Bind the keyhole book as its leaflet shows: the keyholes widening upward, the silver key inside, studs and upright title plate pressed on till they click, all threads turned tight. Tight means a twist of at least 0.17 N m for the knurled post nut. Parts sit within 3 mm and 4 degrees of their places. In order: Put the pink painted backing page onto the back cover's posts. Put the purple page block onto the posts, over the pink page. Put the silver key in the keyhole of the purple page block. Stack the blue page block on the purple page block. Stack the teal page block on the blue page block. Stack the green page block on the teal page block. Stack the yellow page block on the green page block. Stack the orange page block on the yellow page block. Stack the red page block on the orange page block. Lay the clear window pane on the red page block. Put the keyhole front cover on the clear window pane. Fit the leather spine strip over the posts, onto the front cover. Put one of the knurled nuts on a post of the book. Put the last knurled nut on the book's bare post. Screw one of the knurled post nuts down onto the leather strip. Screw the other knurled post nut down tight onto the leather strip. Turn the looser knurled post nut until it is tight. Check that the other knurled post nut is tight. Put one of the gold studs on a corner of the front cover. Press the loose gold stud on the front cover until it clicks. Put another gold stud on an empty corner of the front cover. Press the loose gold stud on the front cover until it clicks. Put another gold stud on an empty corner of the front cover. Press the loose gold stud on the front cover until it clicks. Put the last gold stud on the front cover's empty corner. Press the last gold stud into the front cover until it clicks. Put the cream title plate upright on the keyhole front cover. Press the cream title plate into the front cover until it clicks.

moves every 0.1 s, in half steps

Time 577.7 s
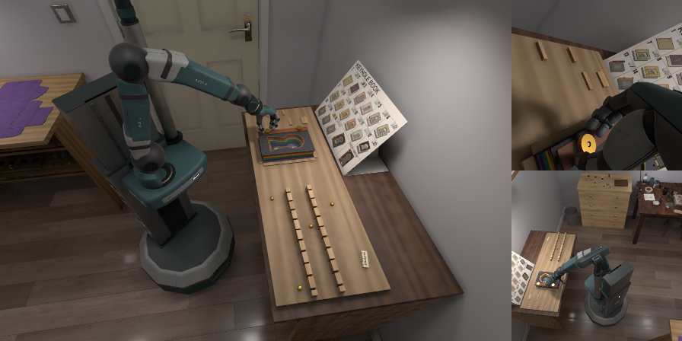C550 R511680454508599488581500558031t515524624i524569625m506570625e417582408

hold
Rt500505500i500496500m500496500
R500504500
Ri500496500m500496500
Rt500505500i500496500m500496500
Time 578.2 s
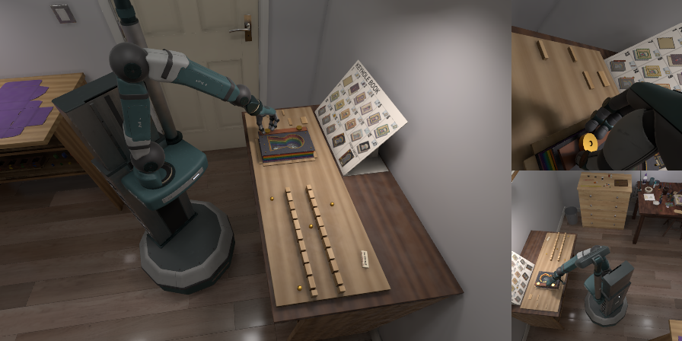C550 R511681453508599488581500558025t515526624i524566625m506566625e417582408

Rt500505500i500496500m500496500
Rt501506500i500495500m500496500
Rt501501499i500495500m500496500
Rt501500499i500497500m500501500
Rt501511498i499497499m500498499
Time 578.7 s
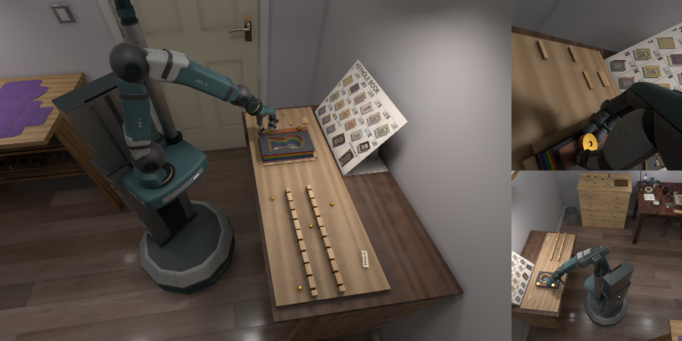C550 R511681454508599488581500558020t515526624i524560626m506562625e417582408

Rt502520495i498495497m500494497
Rt503525492i498492496m499491496
R502504499504506501500t503523493i498491497
R502504499507514504500t503522493
R504504499511516507500
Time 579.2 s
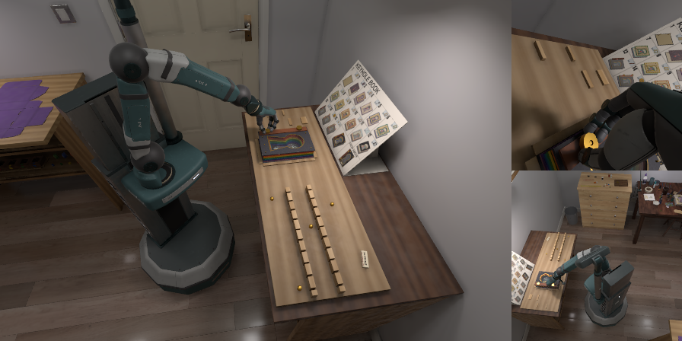C550 R510681453506599491584500554016t513530624i524560625m506561624e417582408

R505504497511516507500
R503504497511516505500
R503504497511518505500
R503504497511518505500
R503504497511516505500
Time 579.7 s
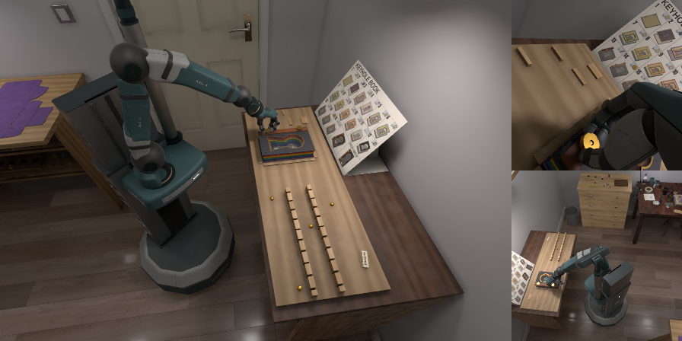C550 R510681453500600499591500541016t513530624i524560625m506561624e417582408

R503504497512516503500
R503504497512516503500
R503504497511518505500t506521493
R503504497511518505500
R503504497512516503500
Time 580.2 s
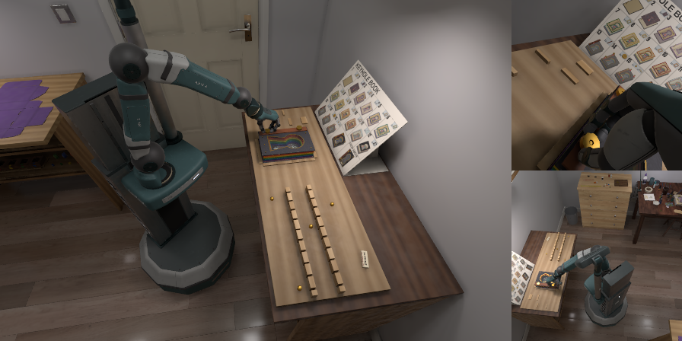C550 R511681453497599510596500526016t514530624i524560625m506561624e417582408

R503502497512516501500
R501504496512518501500
R501504496512516503500
R502504499508510502500t503521493i498490496m500493498
hold
